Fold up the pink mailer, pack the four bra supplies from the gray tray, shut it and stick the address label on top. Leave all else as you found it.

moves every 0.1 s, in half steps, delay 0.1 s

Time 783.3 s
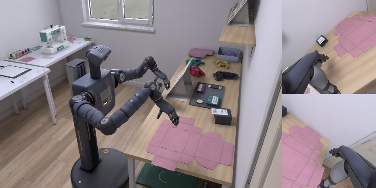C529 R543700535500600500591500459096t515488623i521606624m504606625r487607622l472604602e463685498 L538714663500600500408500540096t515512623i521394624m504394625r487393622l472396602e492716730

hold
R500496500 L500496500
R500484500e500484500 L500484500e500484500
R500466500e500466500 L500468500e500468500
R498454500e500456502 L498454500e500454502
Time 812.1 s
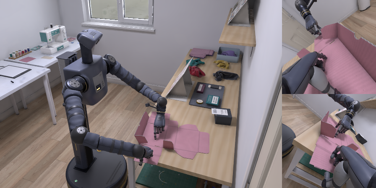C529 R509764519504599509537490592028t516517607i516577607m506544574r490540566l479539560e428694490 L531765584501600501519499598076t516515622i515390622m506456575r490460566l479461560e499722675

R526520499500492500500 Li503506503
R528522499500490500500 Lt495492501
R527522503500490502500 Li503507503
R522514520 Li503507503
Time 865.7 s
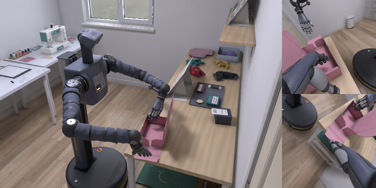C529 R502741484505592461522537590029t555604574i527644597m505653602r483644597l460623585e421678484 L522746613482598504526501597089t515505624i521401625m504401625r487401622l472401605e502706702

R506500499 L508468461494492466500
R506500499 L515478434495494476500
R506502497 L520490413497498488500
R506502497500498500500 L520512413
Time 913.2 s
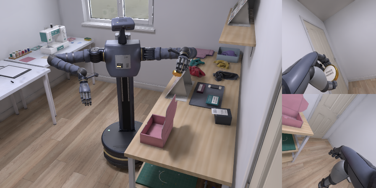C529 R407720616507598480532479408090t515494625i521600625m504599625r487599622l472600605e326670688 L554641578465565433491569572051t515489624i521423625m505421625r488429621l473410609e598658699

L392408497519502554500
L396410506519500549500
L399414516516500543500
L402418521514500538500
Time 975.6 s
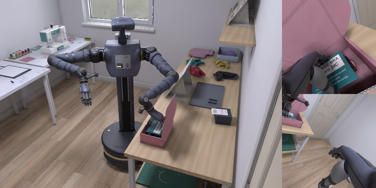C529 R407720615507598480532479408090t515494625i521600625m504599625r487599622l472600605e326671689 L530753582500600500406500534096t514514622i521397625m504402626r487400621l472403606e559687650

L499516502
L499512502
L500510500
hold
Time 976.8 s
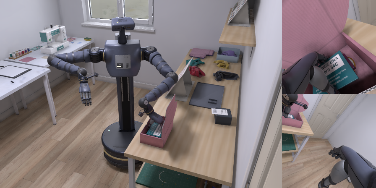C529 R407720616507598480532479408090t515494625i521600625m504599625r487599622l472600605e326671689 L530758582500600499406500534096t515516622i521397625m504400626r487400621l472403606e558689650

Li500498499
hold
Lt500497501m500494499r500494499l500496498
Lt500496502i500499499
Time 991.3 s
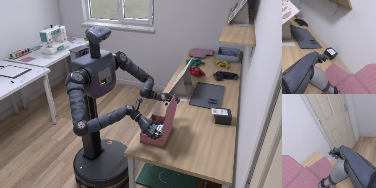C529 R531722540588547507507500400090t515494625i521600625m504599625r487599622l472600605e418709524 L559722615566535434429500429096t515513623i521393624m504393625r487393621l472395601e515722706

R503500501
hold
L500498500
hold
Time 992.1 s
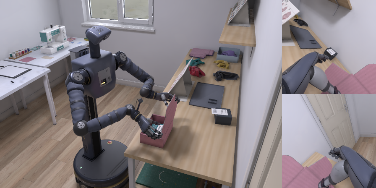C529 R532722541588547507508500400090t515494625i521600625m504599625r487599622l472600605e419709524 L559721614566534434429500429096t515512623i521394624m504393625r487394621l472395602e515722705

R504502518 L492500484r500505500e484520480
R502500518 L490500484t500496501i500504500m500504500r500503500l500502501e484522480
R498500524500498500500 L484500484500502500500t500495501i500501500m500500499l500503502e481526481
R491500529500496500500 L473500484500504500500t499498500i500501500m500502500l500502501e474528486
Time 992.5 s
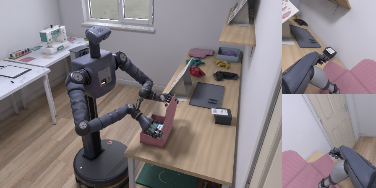C529 R532722545588547507508500400090t515494625i521600625m504599625r487599622l472600605e421711526 L557721611566535433429500430091t516506625i521400626m504399625r488399621l472399604e511727701

R478500529500494500500 L463500492500506500500t500498500i500501500m499500500r500505500l500505502e477520495
R470498530500490500500i500496501 L459500498500510500500t500494501i500507501m500503500
R467500533500484500500i500493502 L454500497499516498500t500490502i500511503m500506501
R470500536502478499500i500490503m501495501 L454500495500522500500t500491502
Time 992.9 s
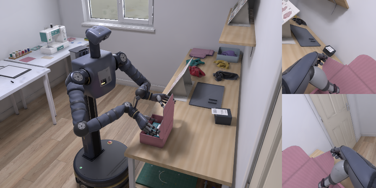C529 R527722549587548510512499401096t515494625i521608623m503604625r487599622l472600605e418711525 L550721610563535431426501433092t515502625i521393623m504395625r488404621l473406607e508730701

R473500539502472499500i500487504m502493501e464486481 L456500490498526501500
R477502538500470500500i500487504e463480479 L460502489498528501500t500497500i500510502l499497499
R481502536500468500500i500489503 L464504487500532500500
R484502538500464500500i500491502 L466502487500534500500
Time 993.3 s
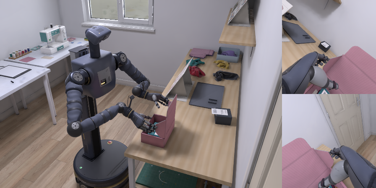C529 R521722557584547527531499405089t515494625i521599626m504598625r487599622l472600605e410709522 L540721608549534420415500448076t515494627i521403626m504402626r488404621l473406607e507729708

R490500537500464500500i500494501m500501500 L470500481500534500500t500512498i500497499m500499499r500496500l500495498e515472535
R498498537500466500500i501496500m499502500 L476498474500534500500l500496498e520470527
R512500534500466500500 L488498466500534500500i500497499
R521500529500468500500i501499500 L496500463500532500500i501500500
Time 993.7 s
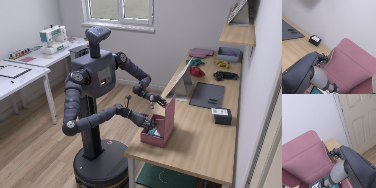C529 R520722567573547550557499418088t515494625i521595626m504599625r487599622l472600605e405704518 L533721602524534409403500474090t515504625i520398624m504401625r487401621l473402606e510723716

R514500516500480500500i500499500 L500500477502520499500
R505500507i500500499 Li501503501
R500500500i500501500 L500500500500502500500i501504501
Ri501502500 Li501504501
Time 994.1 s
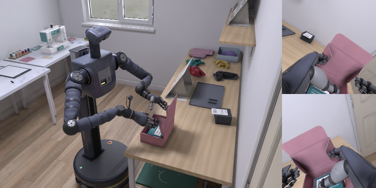C529 R522722569568547556564499423088t515494625i521596626m504599625r487599622l472600605e406702518 L533721599516535408401501483090t515505625i521399625m504401625r487401621l473402606e512721716

Ri501502500 L500500500i500504501
hold
Li500503501
Ri500501500 L499500498
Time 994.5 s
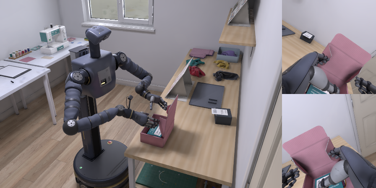C529 R522722569568547556564499423089t515494625i521598626m504599625r487599622l472600605e406702518 L533721599516535408401501483089t515505625i521401625m504401625r487401621l473402606e512721717

Ri500501500
Li500499500
L500500500i500498499
hold
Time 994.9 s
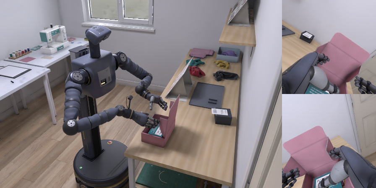C529 R522722569568547556564499423090t515494625i521599625m504599625r487599622l472600605e406702518 L533721599516535408401501483089t515505625i521402626m504401625r487401621l473402605e512721716

hold
hold
L500500500
hold
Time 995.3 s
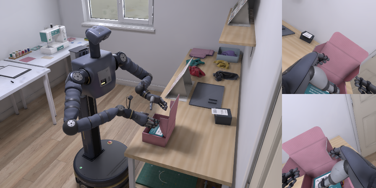C529 R522722569568547556564499423090t515494625i521600625m504599625r487599622l472600605e406702518 L532721599516535408401501483089t515505625i522401625m504401625r487401621l473402605e512721716

hold
R498500501 L497500499 B500500502
R495500498 L495500498 B501500505
R490498497500502500500i500499500 L492500496500502500500 B503500510
R488498496 L492500494500504500500 B504500514
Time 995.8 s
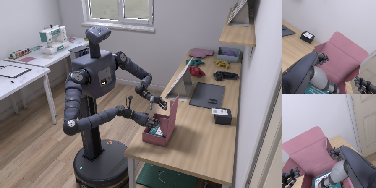C529 R522722570568547556564499423090t515494625i521600625m504599625r487599622l472600605e407702517 L533721600517535408402501482089t515505625i522401625m504401625r487401621l473402605e511721717

R485500494500502500500 L489500491500504500500 B504500516
R480500490500504500500i500499500e481492493 L485500486500504500500 B505500518
R475500487500506500500e477492493 L480500483500506500500 B506500520
R475500485500506500500e474494495 L482500480500506500500 B506500521
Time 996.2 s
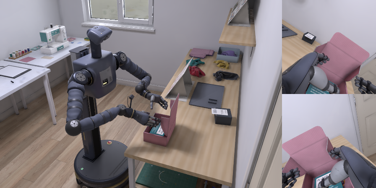C529 R524722572567547558566499425090t515494625i521600625m504599625r487599622l472600605e411701515 L534722602518535408402501481089t515505625i522401625m504401625r487400621l473402605e510722718

R474502482500506500500e469494494 L482498478500506500500 B505500520
R474500480500506500500 L481500476500506500500 B505500518
R474500477500506500500 L482500476500508500500e506502482 B504500516
R477500479500506500500 L484500477500508500500e507500484 B503500512
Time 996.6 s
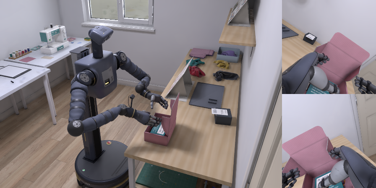C529 R524722573566547558566499425090t515494625i521600625m504599625r487599622l472600605e415700513 L534722603519535408402501480089t515505625i522401625m504401625r487400621l473402605e508724719

R480500484500504500500 L488500480e505502485 B503500508
R485500487500504500500i500499501 L490500484500504500500e503504485 B502500504
R491500487500504500500 L495500485500504500500
R494500489 L496500489500504500500
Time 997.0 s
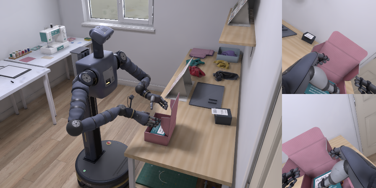C529 R523722571567547557565499424090t515494625i521599626m504599625r487599622l472600605e414698511 L533722600518535408402501482089t515505625i522401625m504401625r488400621l473402605e508725717

R495500493500502500500 L496498493
R497500496i501499500
hold
R500500500 L500500500
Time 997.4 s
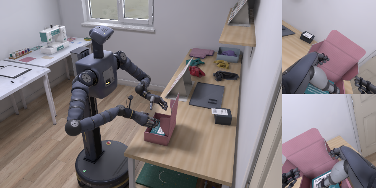C529 R522722569568547556564499423090t515494625i521599626m504599625r487599622l472600605e412698511 L533722599516535408401501483089t515505625i522401625m504401625r488400621l473402605e508725716

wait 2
R500500498m500499500r500499500l500501499 L499500504i499502500m500501500r500501500l500501501
R498500488500496502500t500508500i500492500m500491500r500491500l500495502 L496500523t500492499i499511500m500510500r500510500l500508503
R496498478501494504500t500511500i500489500m500488500r500488500l500497502 L494498544t500489499i500513500m500512500r500512500l500510504
R495496473501494504500t500510500i500490500m500488500r500488500l500499501 L496498554t500490499i500512500m500512500r500512500
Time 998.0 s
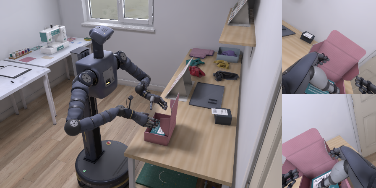C529 R522722568567547557565500424086t515496625i521597626m504597625r488597622l472599605e411696510 L533722601516535408401501483084t515504625i521405625m504404625r488403622l473404607e508725718

R495496473503494504500t500509500i500491500m500495500r500495500l500497501 L503498555500500502500t500495500m500505500r500505500l500506501e494468560
R496498472502494502500t500502500i500497500m500496500r500496500l500492503 L511498553501500504500i500501500m500500501r500504500e498460560
R498500470500496502500t500502500i500497500 L514498552501502504500t500493500i500503500m500501500e496456560
R498500470t500502500l500492502 L516498552501502504500t500496500i500501500m500503500e491454559
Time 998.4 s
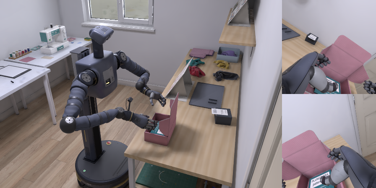C529 R521722561563548561569503427062t515507625i521585626m504585625r488585622l472592608e405690508 L534721614516535408401499483064t515494624i521416625m504413626r488415621l473414609e505716735

R498498472m500499500 L520498551501500504500t500497500i500502500m500502499e491452555
R501500473 L527498546i500499500m500502500e493454546
R501500473500498502500m500499500 L534500536500502500500e496456540
R507498474500490508500t500507499i500496499m500497499 L533500524502512498500
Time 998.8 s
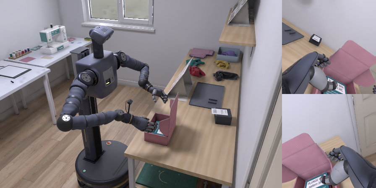C529 R520722555562549561569503428059t515509625i521584626m504584625r488584622l472585609e403687507 L539721625514536408401497484058t515490624i521417625m504416625r488416621l473414609e504706745

R512496477501482514500t500500499i500500499m500499500 L530500516502522498500
R515492481502480518500t500508500i500496500m500498500 L529500515502528498500
R515490481500480518500t500497500i500502500m500502500e527444491 L527500513501528496500
R515490481500480518500m500501500e529444492 L525500511501528496500
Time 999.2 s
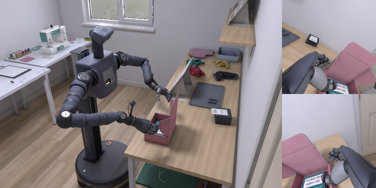C529 R523721551548554569577511437052t515514624i521581625m504582625r488584622l472585609e407677505 L545721628499537407400499501058t515490624i521417625m504417625r488416621l473414609e504695751

R514492479499480516500e530460496 L525500511503528495500
R515492481499480516500e526486499 L524500509503526495500
R515492483501480516500e529500500 L524500507502526498500
R514492487501480516500e531508502 L522498508502526498500
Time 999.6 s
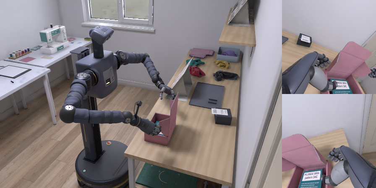C529 R525719547533559574582520447058t515510624i521583625m504583625r488584622l472585609e412672505 L549721630483539409402502519058t515490624i521417625m504417625r488416621l473414609e506689752

R514492487500480512500e529508502 L524496506501522496500
R512498487502482508500 L523498504504520497500
R512498489501482506500 L520500500504520497500
R512498487499482506500 L520498500504520497500
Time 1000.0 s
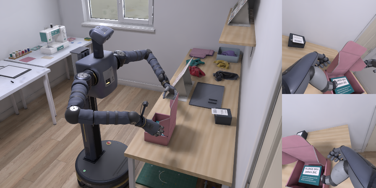C529 R527718544516561578587529460058t515510624i521583625m504583625r488584622l472585609e419673506 L553721632468540414407503536058t515490624i521417625m504417625r488416621l473414609e512678749

R514496487499482506500 L518500500505520497500
R516498489502478502500 L527498495507524496500
R526502487506464491500 L545498479516538497500
R536510485508454478500 L557496458522546496500
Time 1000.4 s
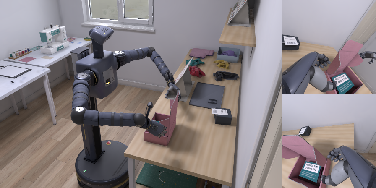C529 R530717541499560580592531477058t515510624i521583625m504583625r488584622l472585609e430677508 L559721631453545424416503554058t515490624i521417625m504417625r488416621l473414609e523669738

R538514486508452470500 L552496435522540496500
R538514498510458467500 L533498432515528495500
R543510522508466470500 L513496463507514496500
R540506535504476479500 L501498494
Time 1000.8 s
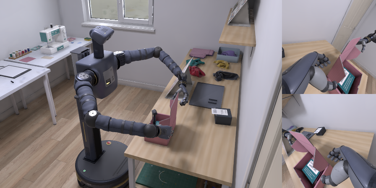C529 R537720539485556582599513509058t515510624i521583625m504583625r488584622l472585609e443685514 L568721620437555445433497574058t515490624i521417625m504417625r488416621l473414609e533664719

R521502524502488489500
hold
R499500496
hold
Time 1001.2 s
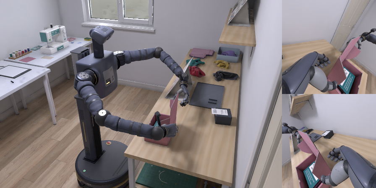C529 R543720544482556581598503520058t515510624i521583625m504583625r488584622l472585609e452688520 L568721620437556447434497575058t515490624i521417625m504417625r488416621l473414609e533664718

hold
hold
R500498502 L501500504
R500498500 L500500502
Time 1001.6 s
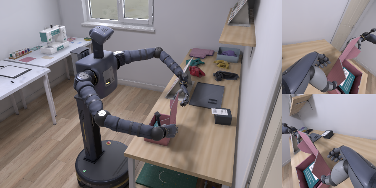C529 R543720544482556581598503520058t515510624i521583625m504583625r488584622l472585609e452688520 L568721620437556447434497575058t515490624i521417625m504417625r488416621l473414609e533664718

hold
hold
hold
R502500528497500495500t500505500i500495500m500495500r500495500l500496500e488498492 L486500480499500494500t500495500i500505500m500505500r500505500l500505500
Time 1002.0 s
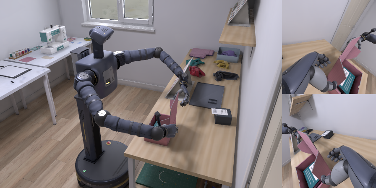C529 R543720544482556581598503520058t515510624i521583625m504583625r488584622l472585609e452688520 L568721620437556447434497575058t515490624i521417625m504417625r488416621l473414609e533664718

R504500552496500491500e482502489 L473498458496500491500
R503500556498500492500t500505500i500495500m500495500r500495500l500496500e484506493 L470498451496500493500t500495500i500505500m500505500r500505500l500505500
R504500550499502494500t500504500i500495500m500495500r500495500l500496500 L473500456499498494500t500496500i500505500m500505500r500505500l500505500
R504500542499508494500t500504500i500495500m500495500r500495500l500496500 L478500464499492496500t500496500i500505500m500505500r500505500l500505500
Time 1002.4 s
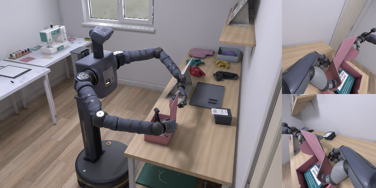C529 R544720555486558580598498520048t515515624i521578625m504577625r488578622l473580609e449688518 L562721611440559445434502575047t515485624i521422625m504423625r488422622l473421609e534664716

R502500532499514496500i500501500m500495500r500495500l500496500 L482500473497486496500t500496500i500501500m500505500r500505500l500505500
R498500523499518496500t500505500i500502500m500495500r500495500l500496500 L484498483497482496500t500496500i500498500m500505500r500505500l500505500
R499500516499518496500t501499500m500495500r500495500l500496500 L489500488497482496500t500501500m500505500r500505500l500505500
R500500510500518498500t501498500m500495500r500495500l500496500 L494500491497482496500m500505500r500505500l500505500
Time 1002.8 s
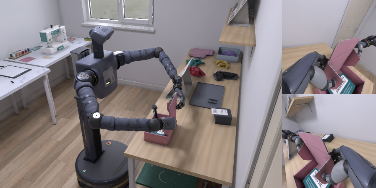C529 R544720560496559580599495509042t514518624i521578625m504571625r488573622l473576609e444689516 L560721606448559438426505567042t514482624i521423625m504429625r488428622l473426609e534664717

R503502505502518498500m500495500r500495500l500496500 L499500494498482498500m500505500r500505500l500505500
R505500503502516498500m500495500r500495500l500495500 L501500496500482500500m500505500r500505500l500505500
R505500503502514500500m500495500r500495500l500495500 L501500496500486502500m500505500r500505500l500505500
R505500503m500495500r500495500l500495500 L503500493500492500500m500505500r500505500l499505500
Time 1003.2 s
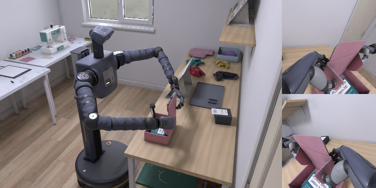C529 R546720561506559581600494497042t514514624i521578625m504565625r488566622l472570609e440689514 L560721605457559432418506557042t513486624i521422625m504435625r488434622l473433609e533663719

R506500501500504500500m500495500r500495500l500495500 L505500495t502497500m500501500r500499500l499499500
Rt501506500i500498500m500500499r500502500l500500499 Lt502491499i500503500m500500499l500497500
R502500502500500500500t502511499i500496500m500500499l500501500 L500500498t502490499i500504500m500500499
Rt501510499 Lt501490499i500504500m500502499r500501500l500499500
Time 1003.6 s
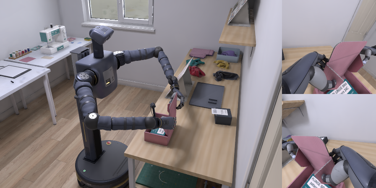C529 R547720561509559581600494494040t514515624i521577625m504563625r488563622l473566609e440689513 L561721604459559431417506555038t514483624i521424625m504436625r488434622l473433609e533663719

Rt500508499i500496500m500496499r500499500l500499500 Li500503499m500504499l500502500
Rt500507500i500497500m500494499l500498500 Lt500493500i500503500m500506499r500502500
Rt500508499i500496499m500493498r500497500l500497500 Lt500492499i500503500m500507499r500502500l500502500
Rt500509498i500496499m501493498r500497500 Lt500491499i500504500r500502500l500502500
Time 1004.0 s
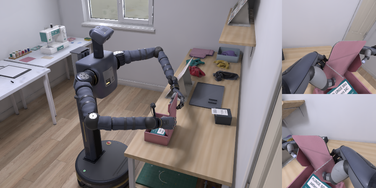C529 R547720561509558581600494494032t515520624i521572625m504563625r488564622l472566609e440689514 L561721604459559431417506555032t515479624i521428625m504437625r488436622l473434609e533663718

Rt500511498i500496499m501492498r500497500l500497500 Lt501490498i500504499m501507498r500503500l500503500
Ri500496500 Lt501495500i500502500r500503500
Rt501509499m500493498
Rt500504499i500499500r500498500l500498500 Lt500497500m500505499
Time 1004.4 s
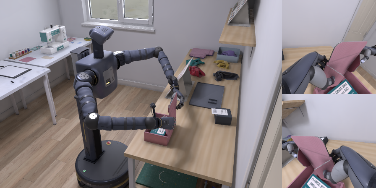C529 R547720561509558581600494494022t515526624i521567624m504559625r488561622l472563609e440689514 L561721604459559431417506555025t515476624i521431625m505440625r488439622l473437609e533663718

Rt500502500i500501500m500495499 Lt500495499i500501500m500506499r500502500l500502500
Lt500494499
Rt500503500m500495499r500498500l500499500
Ri500499500m500495498l500498500
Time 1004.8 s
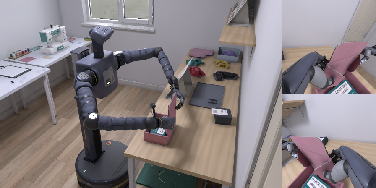C529 R547720561509558581600494494023t514525624i521567624m504558625r488559622l472561609e440689514 L561721604459559431417506555024t515476624i521432625m504441626r488441622l473439609e533663718

hold
hold
R498500500t500505499m500494498r500499500
R498500498 L498500498
Lt500493499i500502500m500506498r500502500l500502500
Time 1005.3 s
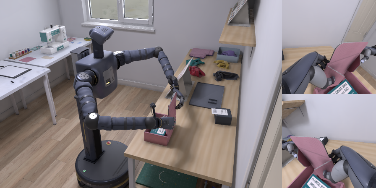C529 R547720561509558581600494494022t514525624i521566624m504558625r488557622l472559609e440689514 L561721604459559431417506555024t515476624i521432625m504441626r488441622l473439609e533663718

Rt500507499i500499500m501494498
Rt500508498i500498500
Lm500506498
R498502500t500504499i500500501 Lt500493499i500501500m500506498
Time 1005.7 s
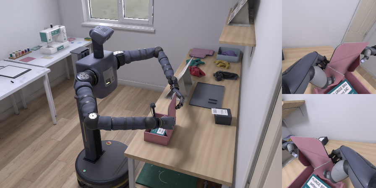C529 R547720561509558581600494494020t514526624i521565624m504557626r488557622l472559609e440689513 L561721604459559431417506555021t515474624i521434625m504442626r488443622l473441609e533663718

R489502504496500491500 L488502502496500493500t500491498i500502499m500507497
R479502506492500479500i500501500e467508490 L477504507492500481500t500490497i500503499
R471504510491500475500t499505499i500500499e459514490 L471504510491500473500t500490497
R471506510493500473500t499507499i500499499m500495498e458522494 L471506510491500473500t500490497i500502499m501507497
